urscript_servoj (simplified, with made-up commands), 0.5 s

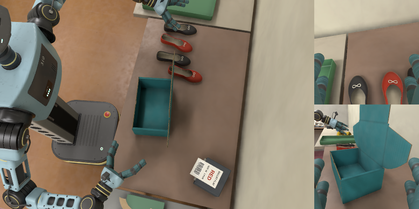R joints -15 40 20 113 122 -64 16, 447 -244 197, 47 88 -7, 88 -47 6, 112, tips 19 -66 131, 19 66 131, -19 66 131, -19 -66 131. L joints 39 85 -51 99 70 -16 97, 606 429 168, 88 -15 -45, -23 -96 -13, 112, tips 19 66 131, 19 -66 131, -19 -66 131, -19 66 131. Torso joints 647. Base. Camera 610 -378 1158, -7 33 -94, 100 9 -4
right: servoj([-0.2635, 0.7011, 0.3575, 1.9738, 2.1252, -1.1117, 0.2765])
right: rq_move(0)
right: set_thumb([0.019, -0.066, 0.131])
right: set_index([0.019, 0.066, 0.131])
right: set_middle([-0.019, 0.066, 0.131])
right: set_ring([-0.019, -0.066, 0.131])
left: servoj([0.6762, 1.4750, -0.8898, 1.7364, 1.2166, -0.2739, 1.6952])
left: rq_move(0)
left: set_thumb([0.019, 0.066, 0.131])
left: set_index([0.019, -0.066, 0.131])
left: set_middle([-0.019, -0.066, 0.131])
left: set_ring([-0.019, 0.066, 0.131])
set_torso([0.647])
set_base([0.000, 0.000, 0.0000])

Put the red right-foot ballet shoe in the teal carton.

right: servoj([-0.2641, 0.7011, 0.3586, 1.9750, 2.1260, -1.1121, 0.2770])
left: servoj([0.9296, 1.3510, -0.9762, 1.7110, 1.4574, -0.7624, 1.5402])
set_base([0.000, 0.000, -0.0001])
